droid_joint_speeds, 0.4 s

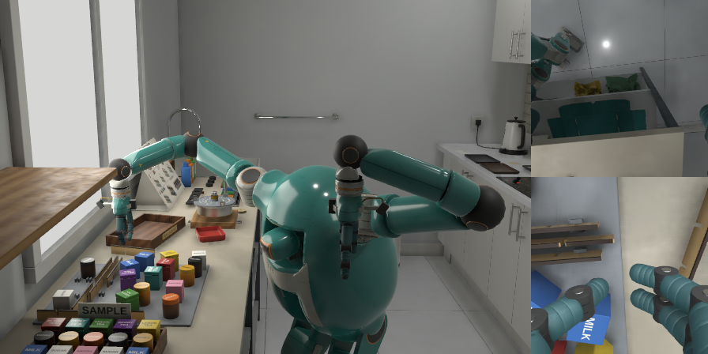R joints 76 112 -66 103 -75 82 -38, 380 -525 102, -4 -5 -100, -65 -76 6, 16, tips 0 -17 145, 12 16 146, -12 16 147. L joints 126 117 -71 129 -53 110 88, 267 359 272, -1 0 -100, 76 65 0, 126, tips 0 75 145, 12 -74 147, -12 -74 147. Torso joints 442. Base. Camera 1132 1156 722, -61 -76 -23, -78 62 0

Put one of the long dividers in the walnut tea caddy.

[0.10, -0.31, 0.14, -0.03, -0.11, 0.19, 0.30, 0.87, 0.000, 0.000, 0.000, 0.000, 0.000, 0.000, 0.000, 0.000, 0.000, 0.00, 0.00, 0.00, 0.00, 0.00, 0.00, 0.00, 0.00, 0.000, 0.000, 0.000, 0.000, 0.000, 0.000, 0.000, 0.000, 0.000, 0.000, 0.000, 0.000, 0.000]
